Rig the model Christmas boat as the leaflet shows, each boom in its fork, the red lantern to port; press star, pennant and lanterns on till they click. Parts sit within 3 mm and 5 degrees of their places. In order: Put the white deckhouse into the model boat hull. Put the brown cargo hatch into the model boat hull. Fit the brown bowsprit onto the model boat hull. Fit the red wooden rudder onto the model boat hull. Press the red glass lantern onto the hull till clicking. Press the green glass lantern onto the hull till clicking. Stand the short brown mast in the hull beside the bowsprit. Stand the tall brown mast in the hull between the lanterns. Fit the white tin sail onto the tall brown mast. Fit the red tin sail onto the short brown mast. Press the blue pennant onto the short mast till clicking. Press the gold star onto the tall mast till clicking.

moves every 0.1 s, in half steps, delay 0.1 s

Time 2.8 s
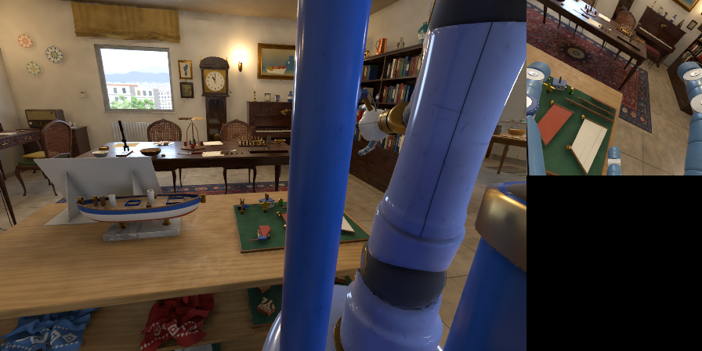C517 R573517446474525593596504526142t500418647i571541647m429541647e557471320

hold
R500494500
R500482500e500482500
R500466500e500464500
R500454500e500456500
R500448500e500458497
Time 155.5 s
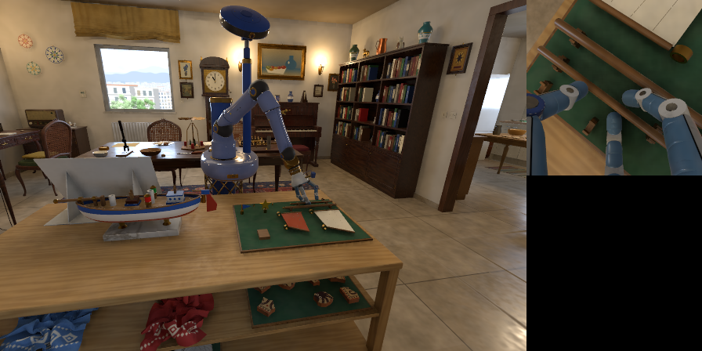C517 R562613525543586473412535469035t500459646i515509647m484509647e499487555

Ri496498500m504498500
Ri496497499m504498500
Ri496497499m504498500
Ri495497499m504498500
hold
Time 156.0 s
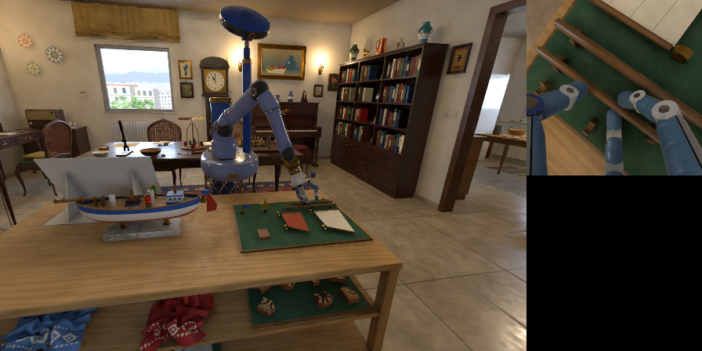C517 R562613525544586473412535469028t500459646i511506647m488506648e499488555

Ri495499499m504498499
Ri493499498m506498498
Ri492499497m507499498
Ri491499496m509499497
Ri490500496m510499496
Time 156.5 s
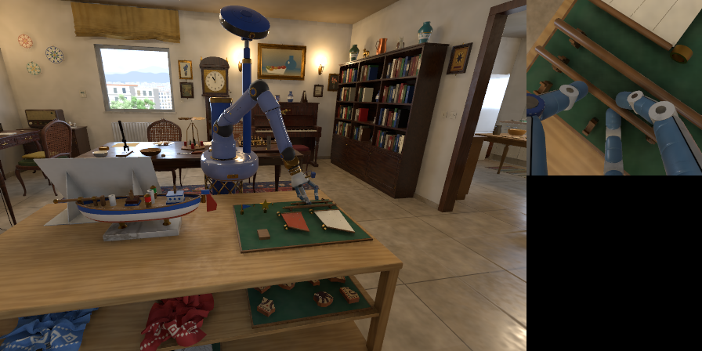C517 R562613525544586473412535469027t500459646i510505648m489505648e499488555

R500496500
R500472500
R493448498500498500500
R470436491498498504500
R444434479498498507500
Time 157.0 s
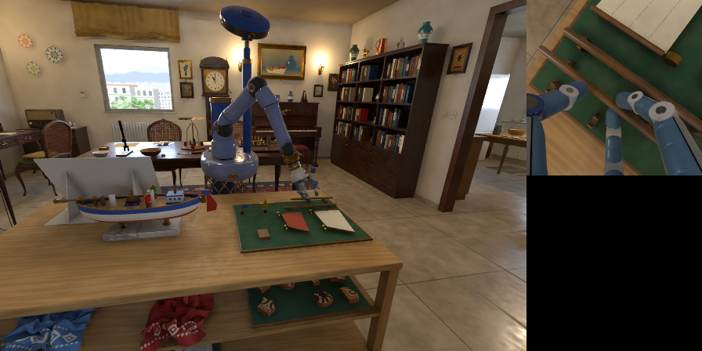C517 R561606524544586473412535468027t500459646i510505648m489506648e497483558

R423442472498498510500i498500499m504499498
R409454468497498513500i497499498
R407460468499500514500i497500498m506499497
R404460468499502514500i495500497m507499496
R404460468499502514500i493500497m509499496
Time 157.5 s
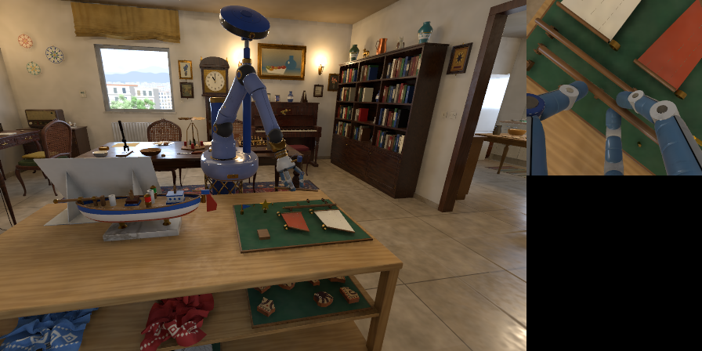C517 R536591515534589471409524466027t500459646i511505647m489505647e480468565

R404462468496502514500i491499496m510499495
R402462466496504514500
R404462468496506514500
R404462468496506514500
R404460465496506514500
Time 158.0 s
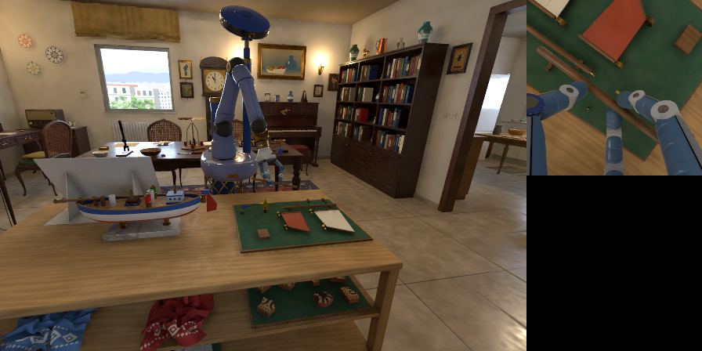C517 R510580506523591467406512468027t500459646i511505647m491505646e470461573

R402460466495508517500
R402462466495508517500
R405462466495508517500
R402462466494510518500
R402462466494510518500
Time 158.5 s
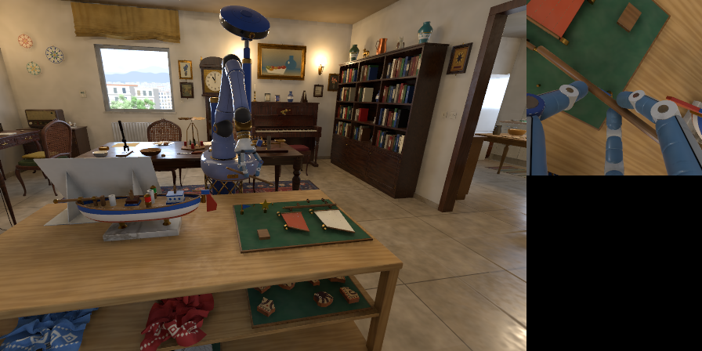C517 R484570497508592461403498475027t500459646i511505647m491505646e464457579

R404462465494510518500
R404462465495510519500
R404462465494510521500
R404460465495510522500
R404460465495510522500
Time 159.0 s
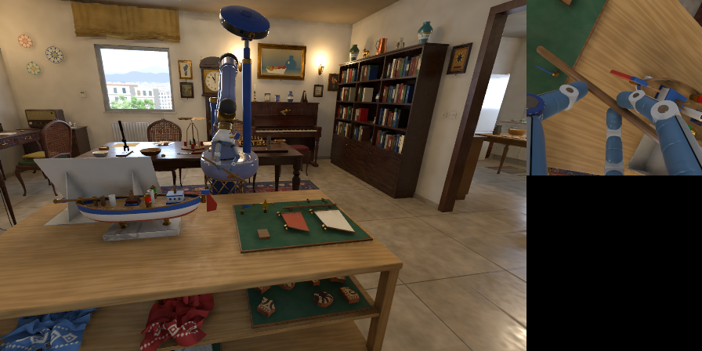C517 R461560489492590457403483483027t500459646i511505647m491505646e460456581

R404462465496510524500
R402462466497510525500
R404460465496510527500
R404460465497510528500
R404460465497512528500e512514470
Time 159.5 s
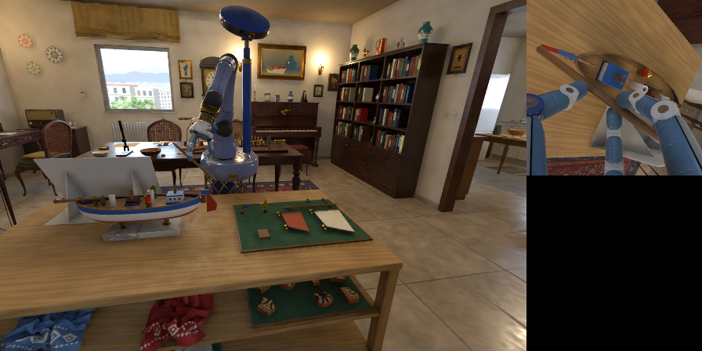C517 R432549479467584457409460492027t500459646i511505647m491505646e461457577

R406462464498512530500
R403462463500512531500
R406462464500510531500
R404464465501510533500
R403466463504512536500
